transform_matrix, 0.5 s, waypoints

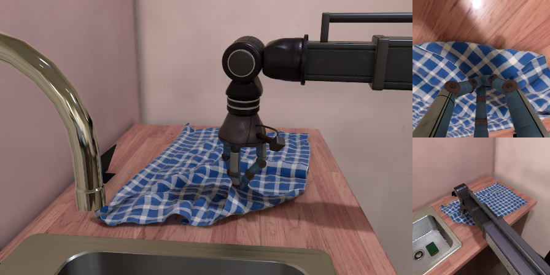R 361 -540 46, -7 -9 -99, 83 -56 -1, 0, tips 0 -6 145, 8 2 146, -8 4 147. Camera 896 -37 369, -63 -71 -30, -75 66 -1
matrix: 0.552 0.830 -0.073 0.361 0.826 -0.557 -0.091 -0.540 -0.116 -0.010 -0.993 0.046; gripper: 0.000; thumb: 0.000 -0.006 0.145; index: 0.008 0.002 0.146; middle: -0.008 0.004 0.147

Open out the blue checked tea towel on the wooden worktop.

matrix: 0.454 0.812 -0.366 0.361 0.720 -0.577 -0.387 -0.496 -0.525 -0.088 -0.846 0.083; thumb: 0.000 0.000 0.143; index: -0.002 -0.001 0.141; middle: 0.004 -0.002 0.140
